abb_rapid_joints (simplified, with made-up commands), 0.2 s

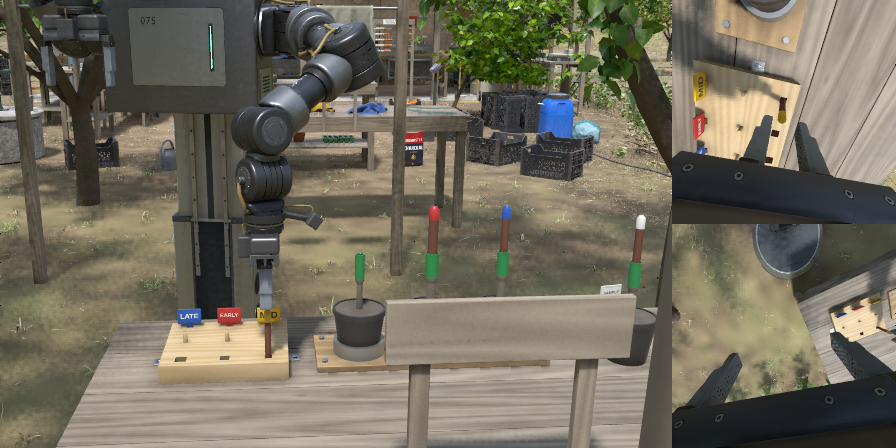R joints 145 15 -119 130 -47 34 -156, 370 -116 487, 0 0 -100, 0 100 0, 110. L joints 85 28 -116 73 -60 2 59, 591 292 141, 3 1 -100, 98 21 3, 29. Torso joints 894. Base. Camera 1736 555 588, -96 -12 -26, -13 99 0
T_ROB_R: MoveAbsJ [145.1,15.3,-118.7,129.8,-46.6,33.5,-155.9], v10, fine, tool0;
T_ROB_R: g_MoveTo 110.0;
T_ROB_L: MoveAbsJ [85.1,27.9,-116.5,73.3,-60.4,2.4,59.4], v10, fine, tool0;
T_ROB_L: g_MoveTo 29.4;
Set_torso [893.5];
Set_base [0.0,0.0,0.0];

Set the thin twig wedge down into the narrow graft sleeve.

T_ROB_R: MoveAbsJ [145.0,15.3,-118.8,129.8,-46.6,33.6,-156.0], v10, fine, tool0;
T_ROB_L: MoveAbsJ [80.7,26.0,-117.1,68.0,-57.2,2.0,57.0], v200, fine, tool0;
Set_base [-0.2,0.0,0.0];
